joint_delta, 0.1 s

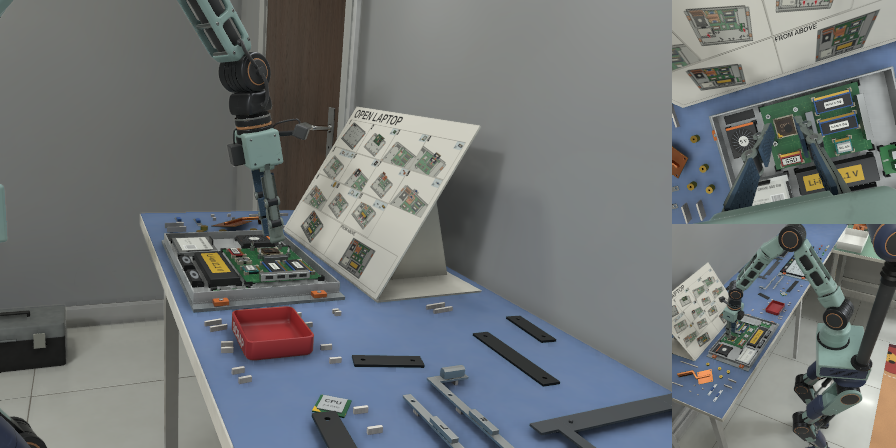R joints 24 34 16 111 -24 26 27, 538 -105 57, 21 -6 -98, -31 -95 0, 37. Torso joints 362. Base. Camera -89 -987 329, 65 73 -23, 76 -65 7

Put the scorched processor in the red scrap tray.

R497520498501475482523500 T501 B500500500
